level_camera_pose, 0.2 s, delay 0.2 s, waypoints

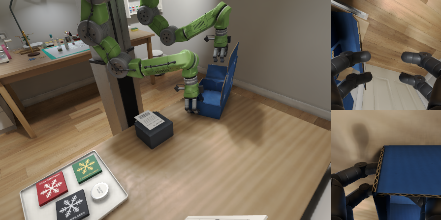R 118 542 711, 15 97 -17, 46 8 89, 5, tips 18 -10 127, 18 11 128, -18 11 128, -18 -10 127. L 298 408 1023, 14 98 12, 42 -17 89, 42, tips 19 29 131, 18 -29 131, -18 -29 131, -18 29 131. Base. Camera 554, -3 59 81, 100 6 0
R529636428515597483546508589005t500500500i500500500m500500500r500500500 L574602506514598512542483589042t500500500i500500500m500500500r500500500 B500500500

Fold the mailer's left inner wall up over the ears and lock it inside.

R529637428515597483546509589000t500509495i500485491m500484491r500515493 L578604516519597517540476588042
